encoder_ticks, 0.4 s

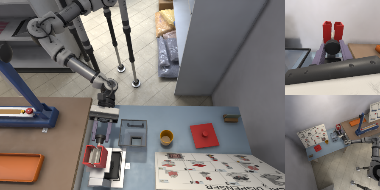R joints 84 91 -116 107 -18 -67 -78, 790 -394 919, 76 -64 0, -62 -74 27, 38. Torso joints 605. Base. Camera 1046 -357 1525, -43 28 -86, 61 79 -5
3001,3085,728,3268,1843,1283,1159,38,605,0,0,2048

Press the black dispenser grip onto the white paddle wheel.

2998,3084,730,3261,1845,1285,1159,0,605,0,0,2048
